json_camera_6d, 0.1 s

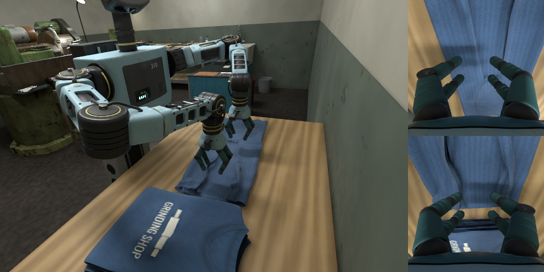R 34 102 735, 6 88 47, 92 14 -37, 43, tips 18 -30 131, 19 30 131, -19 30 131, -19 -30 131. L 148 -7 911, 6 88 48, -90 -16 40, 44, tips 19 30 131, 19 -30 131, -19 -30 131, -19 30 131. Base. Camera 536, -6 -88 -47
{"right": {"position": [0.034, 0.102, 0.735], "rotation": [0.392, -0.457, 0.798, 0.918, 0.140, -0.371], "gripper": 0.043, "thumb": [0.018, -0.030, 0.131], "index": [0.019, 0.030, 0.131], "middle": [-0.019, 0.030, 0.131], "ring": [-0.019, -0.030, 0.131]}, "left": {"position": [0.148, -0.007, 0.911], "rotation": [-0.427, 0.455, -0.781, -0.902, -0.156, 0.402], "gripper": 0.044, "thumb": [0.019, 0.030, 0.131], "index": [0.019, -0.030, 0.131], "middle": [-0.019, -0.030, 0.131], "ring": [-0.019, 0.030, 0.131]}, "base": [0.000, 0.000, 0.000]}

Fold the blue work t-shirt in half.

{"right": {"position": [0.027, 0.101, 0.737], "rotation": [0.326, -0.465, 0.823, 0.944, 0.108, -0.313], "gripper": 0.035, "thumb": [0.018, -0.026, 0.131], "index": [0.019, 0.024, 0.130], "middle": [-0.019, 0.024, 0.130], "ring": [-0.019, -0.023, 0.130]}, "left": {"position": [0.147, 0.001, 0.897], "rotation": [-0.354, 0.465, -0.811, -0.933, -0.121, 0.338], "gripper": 0.036, "thumb": [0.019, 0.026, 0.131], "index": [0.019, -0.024, 0.130], "middle": [-0.019, -0.024, 0.131], "ring": [-0.019, 0.024, 0.130]}, "base": [0.000, 0.000, 0.000]}
